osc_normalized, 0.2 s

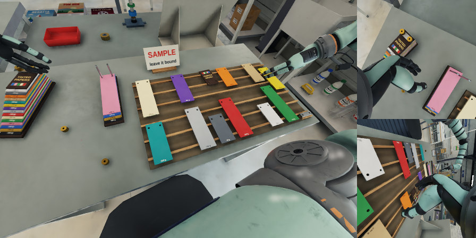R 358 -550 135, 47 1 -88, -3 100 -1, 68, tips 13 -1 104, 18 80 105, 4 80 106. L 621 159 148, -18 -70 -69, -33 -62 71, 30, tips 13 -18 104, 20 -60 106, 5 -61 105. Base. Head -26 49. Camera 170 -36 426, 42 -28 -86, -42 -90 9

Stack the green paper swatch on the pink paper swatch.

[-0.151, -0.151, -0.087, 0.016, 0.255, -0.045, -0.71, 0.000, 0.000, 0.000, 0.000, 0.000, 0.000, 0.000, 0.000, 0.000, 0.000, 0.000, 0.000, 0.000, 0.000, 0.000, 0.25, 0.000, 0.000, 0.000, 0.000, 0.000, 0.000, 0.000, 0.000, 0.000, 0.000, 0.000, 0.000, 0.000, 0.000]
